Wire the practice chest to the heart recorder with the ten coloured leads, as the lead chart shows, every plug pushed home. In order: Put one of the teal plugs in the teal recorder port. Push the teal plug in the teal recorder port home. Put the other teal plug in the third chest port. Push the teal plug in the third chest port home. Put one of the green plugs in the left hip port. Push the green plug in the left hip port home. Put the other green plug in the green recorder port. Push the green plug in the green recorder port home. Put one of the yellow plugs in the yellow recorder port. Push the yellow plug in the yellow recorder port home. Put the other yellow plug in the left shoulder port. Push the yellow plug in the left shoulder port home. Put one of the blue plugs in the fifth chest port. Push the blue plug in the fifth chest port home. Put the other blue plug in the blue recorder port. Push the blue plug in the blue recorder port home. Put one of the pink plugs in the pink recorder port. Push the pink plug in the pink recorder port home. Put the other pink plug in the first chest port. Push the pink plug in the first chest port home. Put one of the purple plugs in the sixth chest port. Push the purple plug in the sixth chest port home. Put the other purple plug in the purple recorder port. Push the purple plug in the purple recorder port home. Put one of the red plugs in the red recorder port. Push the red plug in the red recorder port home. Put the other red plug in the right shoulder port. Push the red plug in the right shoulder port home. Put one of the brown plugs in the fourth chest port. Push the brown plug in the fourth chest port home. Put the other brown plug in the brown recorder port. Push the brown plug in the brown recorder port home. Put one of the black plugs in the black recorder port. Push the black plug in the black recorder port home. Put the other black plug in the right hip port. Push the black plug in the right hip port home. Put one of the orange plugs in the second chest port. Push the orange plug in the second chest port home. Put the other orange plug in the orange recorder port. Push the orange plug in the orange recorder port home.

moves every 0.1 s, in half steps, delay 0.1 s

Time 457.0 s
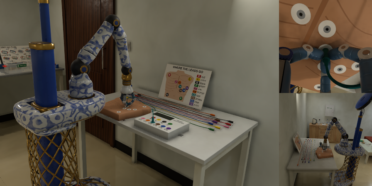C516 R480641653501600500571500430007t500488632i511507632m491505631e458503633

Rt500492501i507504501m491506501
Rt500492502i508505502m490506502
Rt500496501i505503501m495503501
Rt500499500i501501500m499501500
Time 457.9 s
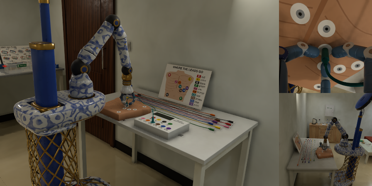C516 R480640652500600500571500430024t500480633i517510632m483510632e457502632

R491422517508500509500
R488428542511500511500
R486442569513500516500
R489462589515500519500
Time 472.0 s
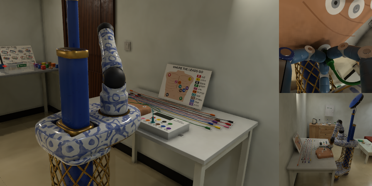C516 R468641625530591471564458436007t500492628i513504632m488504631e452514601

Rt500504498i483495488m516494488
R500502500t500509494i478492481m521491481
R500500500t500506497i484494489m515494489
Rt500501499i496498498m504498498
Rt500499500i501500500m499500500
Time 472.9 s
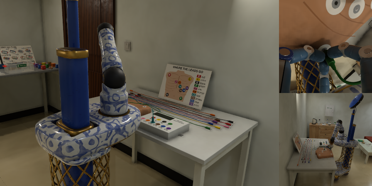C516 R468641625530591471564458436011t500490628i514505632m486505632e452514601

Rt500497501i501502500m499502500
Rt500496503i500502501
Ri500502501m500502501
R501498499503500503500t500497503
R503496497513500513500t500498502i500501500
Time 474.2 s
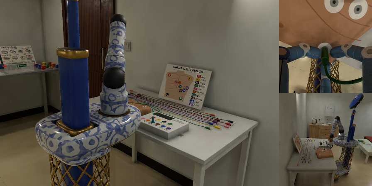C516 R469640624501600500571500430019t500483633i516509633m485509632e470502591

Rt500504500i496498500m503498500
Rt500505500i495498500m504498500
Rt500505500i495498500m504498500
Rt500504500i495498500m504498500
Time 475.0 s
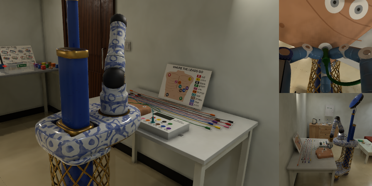C516 R468640624500600500571500429010t500487633i512507633m490506633e471502591

Rt500512491i483490486
Ri484491487m515492488
R500500500
R500504500
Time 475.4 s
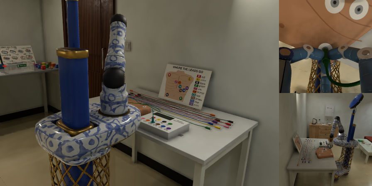C516 R468640624500600500571500429007t500489632i510506632m490506632e471502592

R501508499i484490487
R501512499t500513491i483489485m516491486
R500516500t500514490i481488483m518489484
R500518500t500516489i479487481m520488482
R501518499t500516488
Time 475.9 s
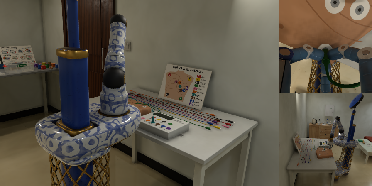C516 R468641624500600500571500429007t500488632i510506632m490506631e471503592

hold
Ri478487480m520488481
hold
Rt500511493i485491488m514492489
R501506499t500503499i496497498m504498498
R501502499t500499500i500500501m500500501
Rt500498500i501501500m499501500
Rt500498500i502501500m498501500
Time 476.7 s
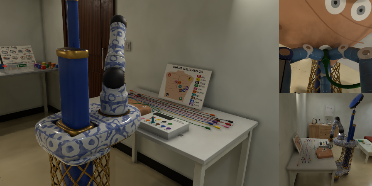C516 R468642624500600500571500429008t500488632i511506632m490505631e470504593

Rt500498500i502501500m498502500
Rt500494500i505503500m494504500
Rt500493500i505503500
Rt500496500m496502501
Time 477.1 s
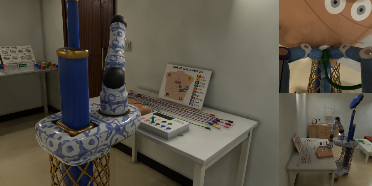C516 R469642624500600500571500429015t500484632i513508632m487507632e470504593

R500492500m498501501
R500470500
R499446501501494501500
R494426506503478503500
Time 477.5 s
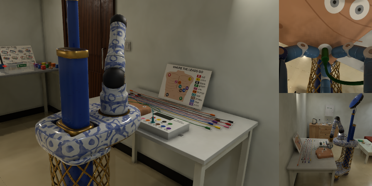C516 R469641624500600500571500429024t500480632i517510632m483510632e471502591

R503420509503462506500
R534432500504450510500
R568452492504442510500
R589472485503440511500e578492460
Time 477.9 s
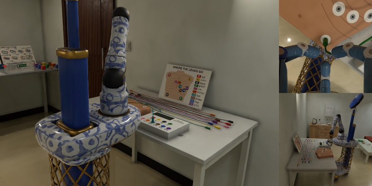C516 R471624625496600503586505450024t500480632i517510632m483510632e477494578

R595484482503442511500e582502470
R601494480501442513500e579510478
R601500480500440511500e577520484
R601502480497440511500
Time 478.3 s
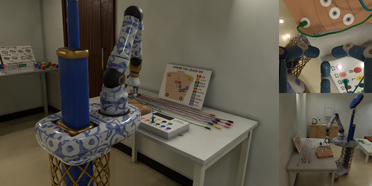C516 R488619622488599502598513487024t500480632i517510632m483510632e494493570

R601500480497440511500
R601502480497440511500
R599502481496442510500
R598502483493442507500
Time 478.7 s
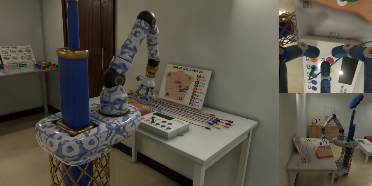C516 R509619618479598494593522531024t500480632i517510632m483510632e509499568

R598500483491440508500
R598500483490440507500
R599502481491440506500
R595502483490440504500
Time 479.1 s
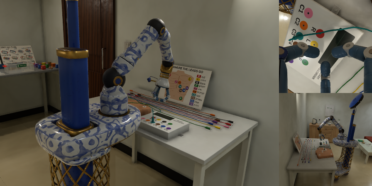C516 R534619613478595478565531570024t500480632i517510632m483510632e521509569

R595502483489442503500
R593506484487442501500
R593514484487440501500
R589522485486440500500e525546517
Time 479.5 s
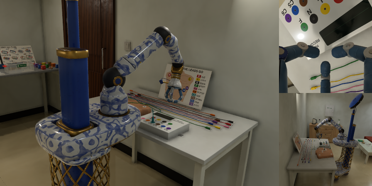C516 R555620608487592464528539588024t500480632i517510632m483510632e529518572

R585530487487440498500
R584540488489438497500
R584548488489438494500
R581552488489438491500
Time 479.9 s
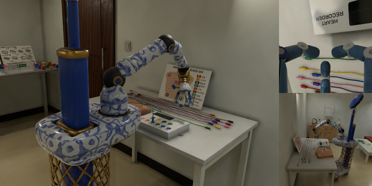C516 R572625605502589454492546589024t500480632i517510632m483510632e535528575

R578552488490440493500
R571548489490444493500
R562542492493450493500
R548534495496460493500
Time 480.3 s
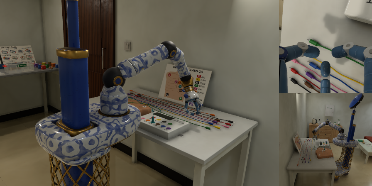C516 R592637601527584453454554571024t500480632i517510632m483510632e538536577

R534524497499470493500
R516510502
R503502503
hold
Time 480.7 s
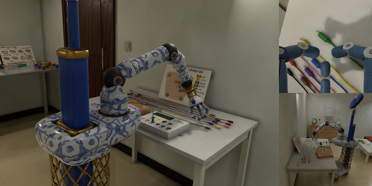C516 R601643600539582459442557558024t500480632i517510632m483510632e539538577

hold
R510510487e510510490
R523524472499498499500
R533534462
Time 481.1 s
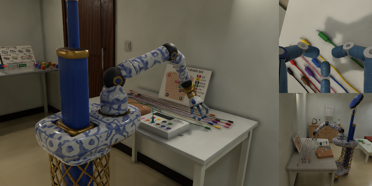C516 R601643599540582459442557558024t500480632i517510632m483510632e540539576

R533536462
R523532472
R511524486501498499500
R501520499
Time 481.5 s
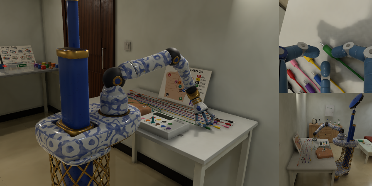C516 R608651592540582459442558558024t500480632i517510632m483510632e543544573

R499516501
R499510501
hold
Ri500501501
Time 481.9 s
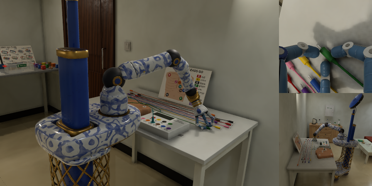C516 R608654591541582459442558557023t500480632i517509632m483509632e543546574

Ri500502501
Rt500503500i498501501m502500500
R501504499t500505501i496499501m504499501
R501506496500502500500
R501508496t500504500i496499500m504498500
Rt500504500i495499500m505498500
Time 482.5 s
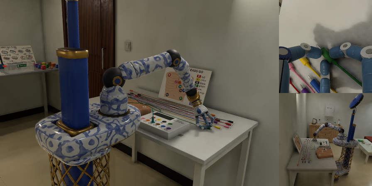C516 R608654591541582459442557558015t500485633i514507632m486507633e543546573

R501508499t500504500m505499500
R501506499t500499500i500502501m501501500
R501498499t500501499i497500498m503500498
R500488500t500502497i495499496m505498496
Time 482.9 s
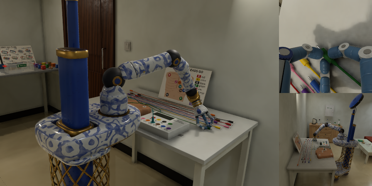C516 R608654591541582459442557558012t500486633i513506633m488506633e543546573

R496472499t500503497
R490460498t500503498i494498496m506497496
R490458498t500502500i494498497
R493460499
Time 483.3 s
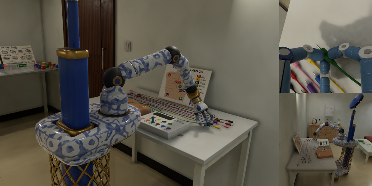C516 R607648591541582460442558558009t500489630i513506632m488505632e542542573

R496474499
Rm507498496
hold
Ri493498496m507499496
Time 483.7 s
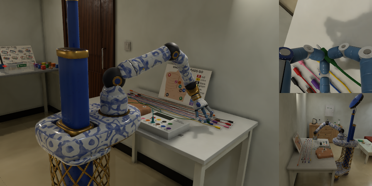C516 R606644591541582459442558558009t500489630i513506632m488505632e541537572

R497498500501500501500
R483484497507500507500
R468468493515500516500t500500501e499454450
R455456488522500523500e498440429
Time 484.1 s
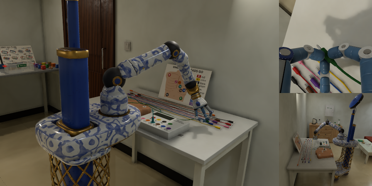C516 R604642590538585462440553560009t500489630i513506632m488505632e541535570

R448450487527500527500e492436418
R444448488529500530500
R441450488529500530500i493499496
R438456488528500531500m507499496
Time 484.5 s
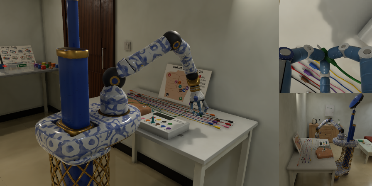C516 R592631589521596480432529568009t500489631i513506633m488506633e539522554

R435464488529500533500
R434472487529500533500
R431480484529500533500
R427488485531500531500
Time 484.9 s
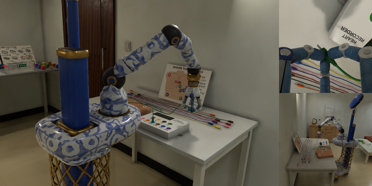C516 R579624587502600498429503571009t500489631i513506633m488506633e535514537

R424496485531500531500
R422500487529498533500
R422502487529498533500e501534412
R425504487531500531500t500499501e501544412
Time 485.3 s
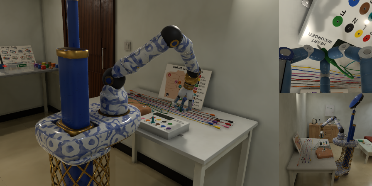C516 R560623584478595522432469567009t500489631i513506633m488506633e534515520

R431512487529500530500i493499495e504552418
R456534493525500526500m508499495
R483556497518500519500
R497558497508500511500
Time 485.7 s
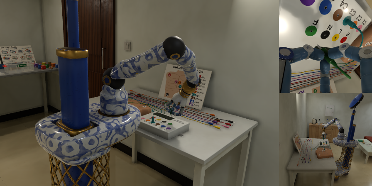C516 R548627582461583539441445558010t500489631i513506632m488506633e535526504

R499544499
R500522500
R500506500
hold
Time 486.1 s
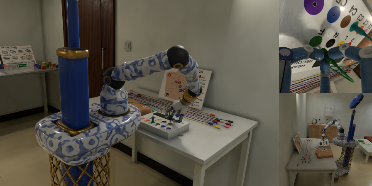C516 R548635582458581541443441557010t500489631i513506632m488506632e539535502

hold
R499504496
R497508494
R499508496
R500506500
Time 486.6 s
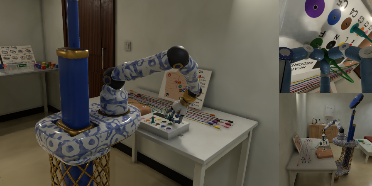C516 R547636582458581541442441557010t500489631i513506632m488506632e539535502

R500506506
R498506510
R499504507
hold
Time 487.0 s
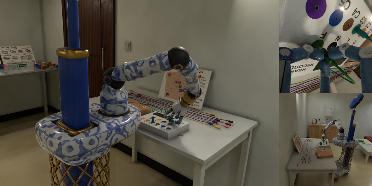C516 R547638583458581541442441557010t500489631i513506632m488506632e540536502

R500502500i492498495
hold
hold
R500500497494500491500t500501500i490497493m509498494
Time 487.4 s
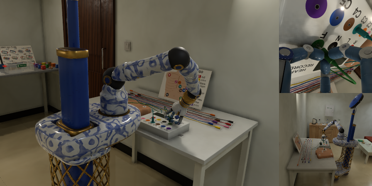C516 R547638583458581541442442557010t500489631i513507632m489506632e540536503

R503500494487500484500t500504498i487495491m513497491
R506500492483500483500t500505497i485494489m514496489
R507500490483500483500
R503502494489500489500t500503499m515495490
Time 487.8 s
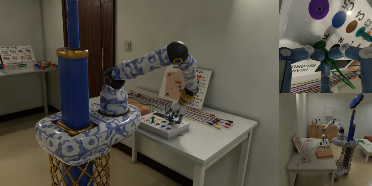C516 R548638582466587534438451561008t500491630i513507632m489506632e539529507

R500506497i485495490m514496490
R501508499m514496491
R501508499
hold
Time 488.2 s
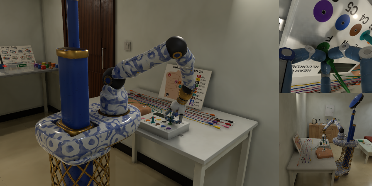C516 R548639581470591530435458563007t500492630i513506632m489507632e538526510

R500504500t500501499
Rm514495490
hold
Rt500503498i482494486m517494487
R499502499t500508495i477491480m522490481
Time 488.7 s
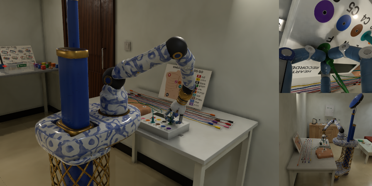C516 R548639581470591530435458563007t500492630i513506632m489507632e538526511

R499500499t500506496i481492485m518492486
Rt500502499i493497496m507497496
R500500500t500499500i501500500m499500500
Rt500498500i501501500m499501500
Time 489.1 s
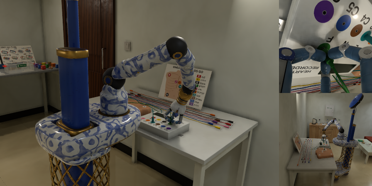C516 R548639581470591530435458563007t500492630i513506632m489507632e538526511

Rt500497500i502502500m498501500
Rt500497500i502502500m498502500
Rt500497500i503502500m497502500
Ri502501500
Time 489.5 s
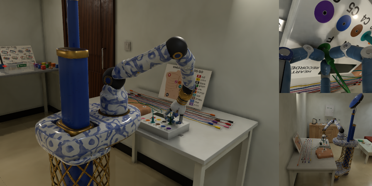C516 R548639581470591530435458563013t500489630i515508632m487508632e538526511

Rt500496501i500501500m499501500
Rt500496501
Rt500496502
hold
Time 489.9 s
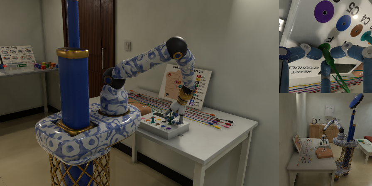C516 R548639581470591530435458563018t500484631i516509632m485509632e538526511

R500498500499500499500
R499498501489500489500
R496498504478500477500
R496496507473500473500
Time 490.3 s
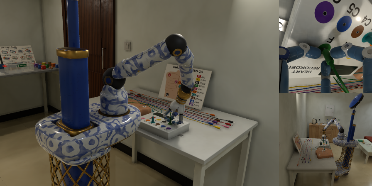C516 R548639580475594525433465566019t500483632i516509632m485509632e538523514

R496496507472500471500
R497496506472500471500
R499494507475500474500
R499496504483500483500
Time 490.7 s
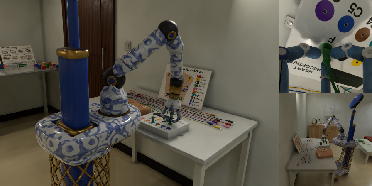C516 R548639581493599508429489570019t500483632i516509632m485509632e531510536

hold
hold
Rt500502501i498499501m502499501
Rt500505501i496498501m504497501
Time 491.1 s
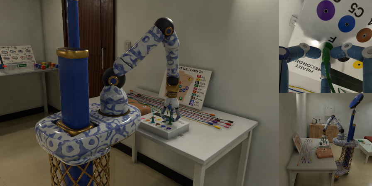C516 R548639581500600500429500570019t500483632i516509632m485509632e528506544

Rt500505500m504497500
Rt500505500i495497500m505497500
Rt500500499i499499500m505497500
hold
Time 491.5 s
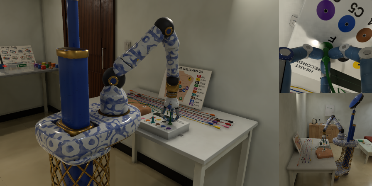C516 R548639581500600500429500570010t500488633i512507634m489506633e528506544

Rt500506495i491494493m508495493
Rt500513492i484491487m513492487
Rt500514491i482490485m514492486
Rt500512492
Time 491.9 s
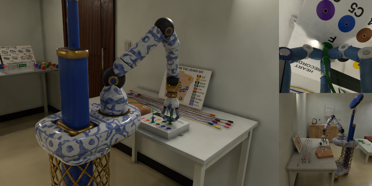C516 R548639581500600500429500570007t500488632i512506633m492505632e528507545

Ri483490486
R500502500
R500508500
R501512501t500512492i482489485m515491486
R501514501t500514490i480488483m517490484
R500516500t500515489i479487480m519489482
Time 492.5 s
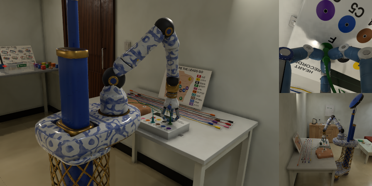C516 R548640581500600500429500570007t500489632i511507632m491505632e528507545

R500518500t500516488i478486479m519488481
hold
Ri478487480m520488481
hold
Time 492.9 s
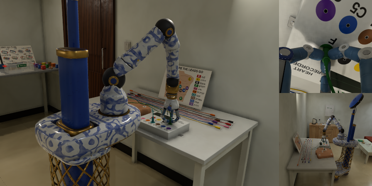C516 R548641581500600500429500570007t500489631i511507632m491505631e529508546

Rt500513491i482489485m516491486
R500506500t500504497i493496496m506496496
R500502500t500499500i500500501m500500501
Rt500498500i501501500m499501500
Rt500498500i502501500m498501500
Rt500498500i502501500m498501500
